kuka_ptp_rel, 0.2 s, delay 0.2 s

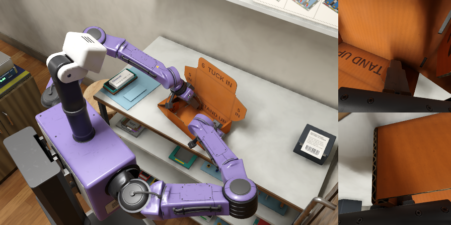R joints 105 47 66 121 -105 -76 105, 543 -141 31, 61 2 -79, -3 100 1, 13. L joints 108 34 65 104 -87 -52 92, 569 38 38, 44 -33 -84, 7 94 -33, 0. Torso joints 664. Base. Camera -122 -623 1131, 40 49 -77, 77 -63 0

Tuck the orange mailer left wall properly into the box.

R: PTP_REL {A1 -0.01, A2 0.11, A3 -0.01, A4 0.04, A5 -0.06, A6 0.07, A7 -0.05}
R: GRIP(7.8)
L: PTP_REL {A1 -0.09, A2 2.32, A3 0.09, A4 1.84, A5 -0.08, A6 1.12, A7 -1.17}
